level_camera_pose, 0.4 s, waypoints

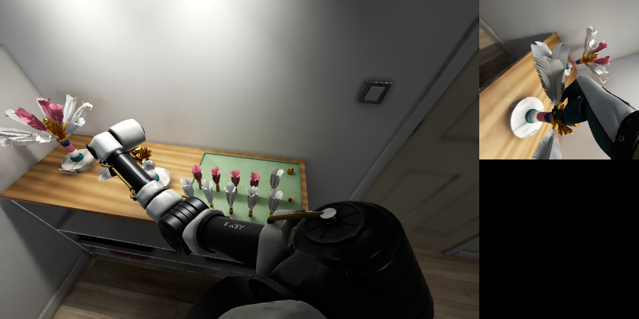R -403 538 503, 5 93 35, -99 0 14, 0, tips 15 35 125, 16 55 125, 6 46 63, -10 43 56, -22 42 51. Base. Head -46 46. Camera 1551, 0 72 70, 100 0 0
R399634376505593535401500514000t500500500i500500500m500500500r500500500l500500500 B500500500 E500500

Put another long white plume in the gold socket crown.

R399636378505593535401500514001t501512497i502489496 E501500
